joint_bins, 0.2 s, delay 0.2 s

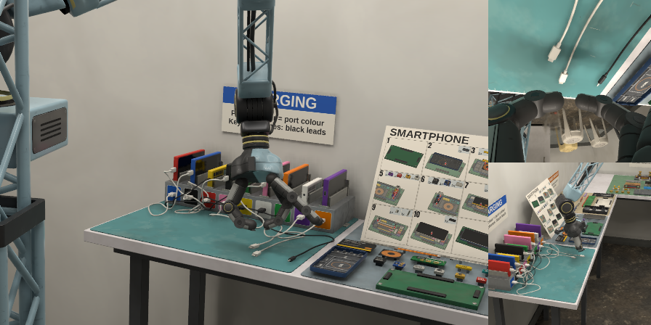R joints 60 59 30 102 -59 53 104, 494 -432 59, -33 -13 -94, -7 -98 16, 14, tips 0 -20 158, 30 125 157, 0 18 160, -30 125 157. Torso joints 644. Camera -938 -542 495, 97 10 -20, 12 -99 5

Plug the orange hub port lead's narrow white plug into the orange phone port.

128 133 127 117 140 139 130 24 128 128 128 128 128 128 128 128 128 128 128 128 128
